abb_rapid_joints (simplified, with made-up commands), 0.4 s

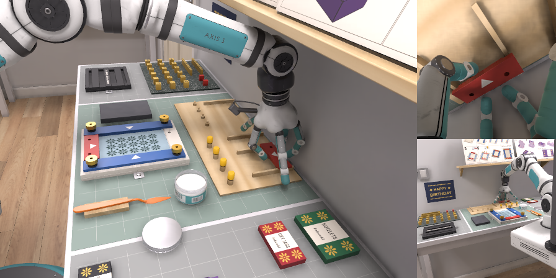R joints 22 50 58 1 60 -5, 751 -272 29, 19 -6 -98, 94 -29 20, 47, tips 0 -32 146, 113 -36 129, 18 26 147, -19 26 147, -113 -37 129. Torso joints 505. Base. Camera 230 -668 462, 51 66 -55, 81 -58 6
MoveAbsJ [21.9,49.6,58.4,1.4,60.3,-5.3], v10, fine, tool0;
g_MoveTo 47.4;
Set_thumb [0.0,-31.6,146.5];
Set_index [112.5,-36.4,129.2];
Set_middle [18.4,25.6,146.5];
Set_ring [-18.9,25.7,146.5];
Set_little [-112.9,-36.6,129.2];
Set_torso [504.9];
Set_base [0.0,0.0,0.0];

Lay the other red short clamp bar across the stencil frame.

MoveAbsJ [21.9,49.9,58.9,1.2,60.4,-5.2], v20, fine, tool0;
g_MoveTo 47.5;
Set_thumb [0.0,-30.9,146.5];
Set_index [112.6,-36.4,129.1];
Set_middle [18.0,25.1,146.6];
Set_ring [-18.6,25.2,146.6];
Set_little [-113.3,-36.7,129.0];
Set_base [0.1,-0.1,0.0];
